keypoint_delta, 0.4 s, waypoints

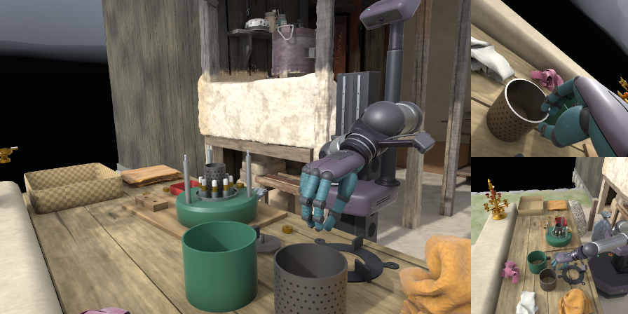R 140 218 519, -28 94 -17, -80 -33 -50, 16, tips 15 31 124, 24 62 126, 6 62 125, -10 40 66, -21 40 60. Base. Camera 347, -1 19 98, 100 4 0

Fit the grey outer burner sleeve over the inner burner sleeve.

R518514475490496495497497501t500500500i500500500m500499500l500500500 B500500500
